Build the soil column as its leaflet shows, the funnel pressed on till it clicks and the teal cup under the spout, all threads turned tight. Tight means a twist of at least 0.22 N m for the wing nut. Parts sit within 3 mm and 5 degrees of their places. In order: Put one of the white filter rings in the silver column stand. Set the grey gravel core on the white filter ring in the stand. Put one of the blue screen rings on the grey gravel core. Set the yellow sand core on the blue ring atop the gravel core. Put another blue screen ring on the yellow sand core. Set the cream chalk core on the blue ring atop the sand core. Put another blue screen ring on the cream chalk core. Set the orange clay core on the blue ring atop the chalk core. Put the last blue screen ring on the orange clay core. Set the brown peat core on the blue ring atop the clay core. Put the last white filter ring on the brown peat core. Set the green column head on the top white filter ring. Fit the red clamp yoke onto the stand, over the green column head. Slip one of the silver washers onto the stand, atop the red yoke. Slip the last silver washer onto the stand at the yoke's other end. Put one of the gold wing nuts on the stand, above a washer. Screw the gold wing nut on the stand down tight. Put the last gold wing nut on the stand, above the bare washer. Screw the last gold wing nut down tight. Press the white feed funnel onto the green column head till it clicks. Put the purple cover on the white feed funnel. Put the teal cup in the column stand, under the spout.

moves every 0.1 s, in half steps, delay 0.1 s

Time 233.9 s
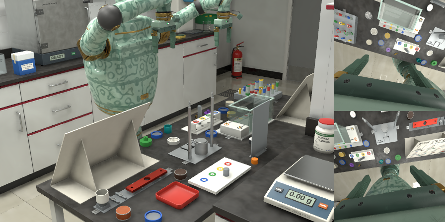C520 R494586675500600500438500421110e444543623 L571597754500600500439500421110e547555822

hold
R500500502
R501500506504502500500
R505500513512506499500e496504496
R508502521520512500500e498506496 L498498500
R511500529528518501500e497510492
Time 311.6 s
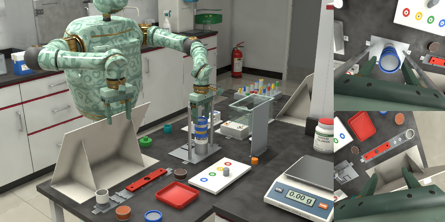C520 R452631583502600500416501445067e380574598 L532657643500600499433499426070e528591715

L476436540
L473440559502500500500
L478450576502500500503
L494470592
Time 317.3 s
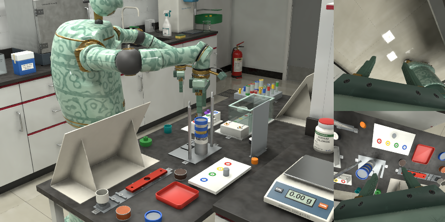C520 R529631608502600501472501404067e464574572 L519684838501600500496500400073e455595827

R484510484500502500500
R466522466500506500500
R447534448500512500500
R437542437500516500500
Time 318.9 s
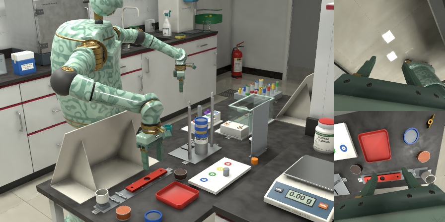C520 R479666555502600502437503422067e410585558 L519684838501600500496500400073e455596827

R429546430498510500500e459508508
R431546430498508500500e467502504
R431546432e475504503
R437540437500502500500e482506502
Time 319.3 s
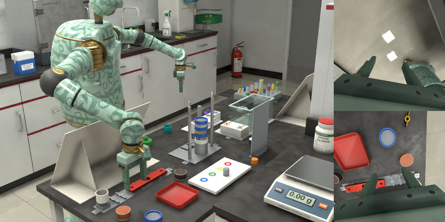C520 R466675542502600501433502425067e403586559 L519684838501600500496500400073e455596827

R449532450e490506501
R466522464
R482510482
hold
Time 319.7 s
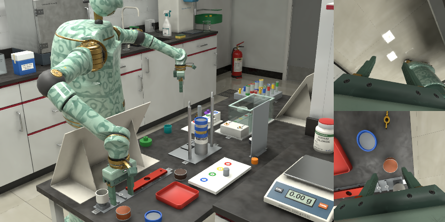C520 R456681532502600501433502426067e401587559 L519684838501600500496500400073e455596827

R498500500
hold
R500502500
R502516496
R505534492e535496492
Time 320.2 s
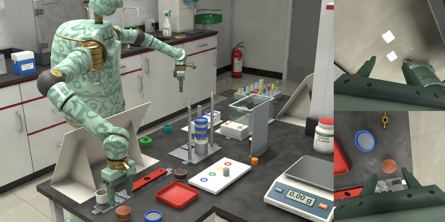C520 R456682532502600501433502426067e401587559 L519684838501600500496500400073e455596827

R507546493e549494491
R504548496e551498492
R500540498e541502496
R498528498e526502497
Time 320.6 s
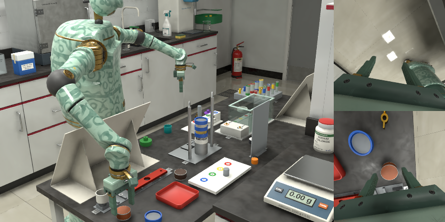C520 R457691531502600501433502426067e410587558 L519684838501600500496500400073e455596827

hold
R500504500498500500500
hold
R500500500500500500467
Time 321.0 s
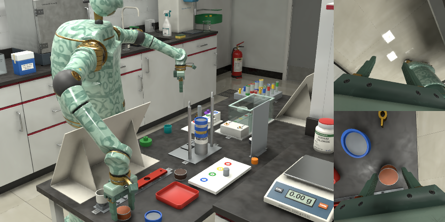C520 R457695531502600501433502426067e414587557 L519684838501600500496500400073e455596827

hold
hold
hold
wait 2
R500484500
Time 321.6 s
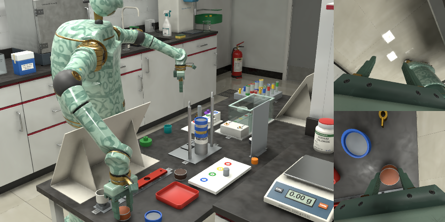C520 R457695531502600501433502426047e414587557 L519684838501600500496500400073e455596827

R502468504
R512462515
R529464531
R547462549
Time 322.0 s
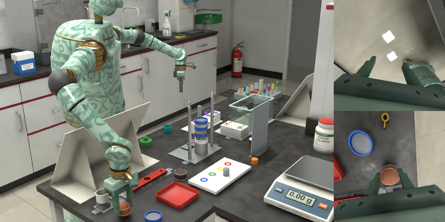C520 R459689533502600501433502426047e409585558 L519684838501600500496500400073e455596827

R559458563
R565456569
R568458574
R570458574
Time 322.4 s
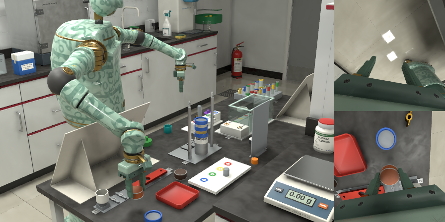C520 R472680546502600500433502426047e412585557 L519684838501600500496500400073e455596827

R570458574
R570458574
R570460574
R570460574
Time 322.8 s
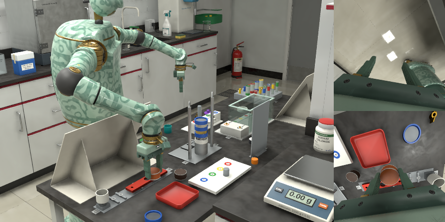C520 R485672561502600501433502426047e418585557 L519684838501600500496500400073e455596827

R570458574
R568458576
R568460576
R568462576
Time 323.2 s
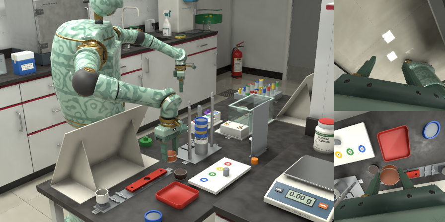C520 R501662579502600501433502426047e435586559 L519684838501600500496500400073e455596827

R568462576e582492523
R568462576
R568460578498500498500
R566464580
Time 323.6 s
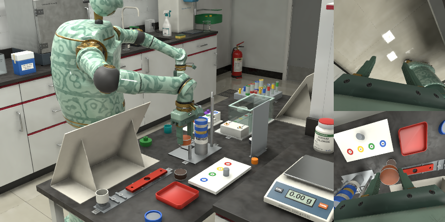C520 R516654595501600501433502426047e453585565 L519684838501600500496500400073e455596827

R563466581
R561470583
R557474589
R546482596
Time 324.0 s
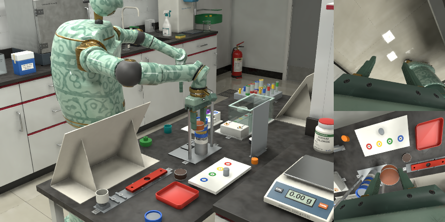C520 R529648613501600501433501426047e469582575 L519684838501600500496500400073e455596827

R531492600
R511502602
R495506596
R486506575
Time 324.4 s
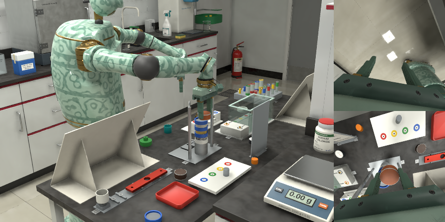C520 R534647635502600501433501426047e481582587 L519684838501600500496500400073e455596827

R484506551
R489504525
hold
hold
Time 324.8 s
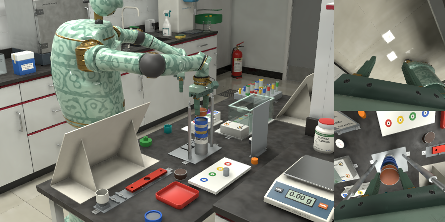C520 R532648644502600501433502426047e483582590 L519684838501600500496500400073e455596827

hold
R500510498
R502522498500500502500
R502524498
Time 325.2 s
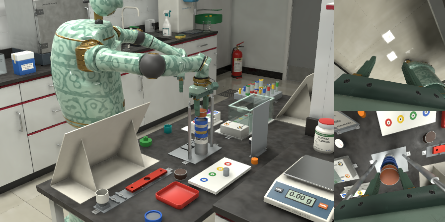C520 R532650644501600501433501426047e483583590 L519684838501600500496500400073e455596827

R500520500
R498516500
R498514500
hold
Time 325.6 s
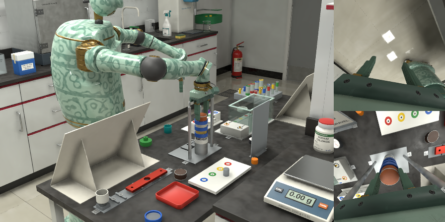C520 R532654644501600501433501426047e483585591 L519684838501600500496500400073e455596827

hold
hold
R500504498500500500513
hold
hold
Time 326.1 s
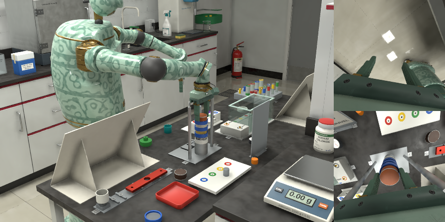C520 R532655644501600501433501426060e483586591 L519684838501600500496500400073e455596827

hold
hold
R498498500
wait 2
R498478500
R500458498
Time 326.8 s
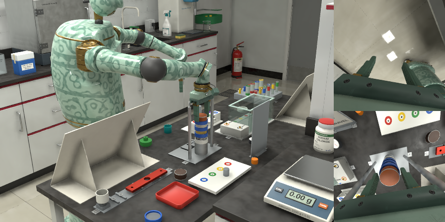C520 R532654644501600501433501426060e483585590 L519684838501600500496500400073e455596827

R504448482
R508450461
R513452435502504502500
R516456413502506502504
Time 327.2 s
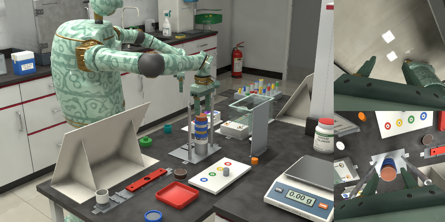C520 R533645640501600501433502426060e482581588 L519684838501600500496500400073e455596827

R503472400500510500500
R486492394498512500500
R469512394498512500500
R461526397500512500504
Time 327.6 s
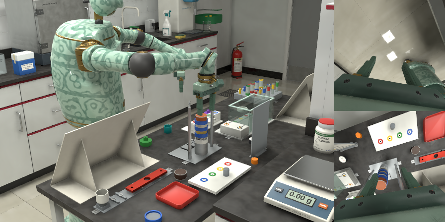C520 R533640617501600501427502431064e470579575 L519684838501600500496500400073e455596827

R454534402500512500500
R450538406500510500500
R448542410498508500500
R446544410498508500500
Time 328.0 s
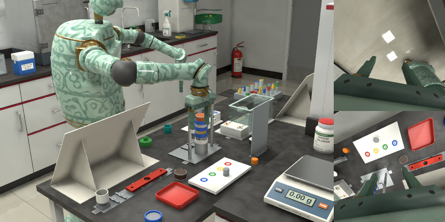C520 R524647596501600502422502437068e455583565 L519684838501600500496500400073e455596827

R445544411500508500500
R445544411500506502503
R445544411500504502500
R443544411500504500500
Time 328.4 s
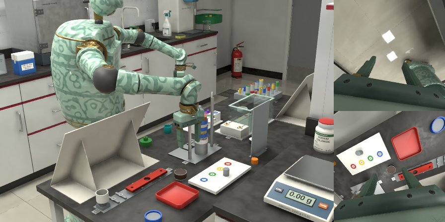C520 R513657576501600501419501441071e441586560 L519684838501600500496500400073e455596827

R443544413500504500500
R443544413498504500500
R445544413
R443544413500502500500
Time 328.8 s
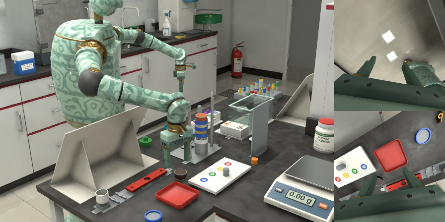C520 R502666560501600501418502443071e433587558 L519684838501600500496500400073e455596827

R443544413500504500500
R443544413
R445544415
R448540422
